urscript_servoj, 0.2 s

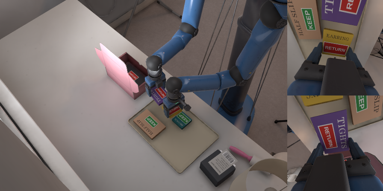R joints -22 8 98 0 -106 -68, 454 -63 111, 0 0 -100, 100 0 0, 78. L joints -18 6 100 0 -106 -73, 451 95 111, 0 1 -100, -100 1 0, 73. Torso joints 754. Base. Camera 905 728 1455, -23 -50 -84, -84 53 -8
servoj([-0.3904, 0.1415, 1.7046, -0.0018, -1.8463, -1.1826]) # right
rq_move(42) # right
servoj([-0.3175, 0.1052, 1.7491, -0.0063, -1.8580, -1.2676]) # left
rq_move(56) # left
set_torso([0.754])
set_base([0.000, 0.000, 0.0000])

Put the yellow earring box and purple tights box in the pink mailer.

servoj([-0.3834, 0.1413, 1.7075, -0.0029, -1.8485, -1.1715]) # right
rq_move(50) # right
servoj([-0.3525, 0.1379, 1.7105, 0.0013, -1.8461, -1.2314]) # left
rq_move(62) # left
set_base([0.000, 0.000, -0.0002])
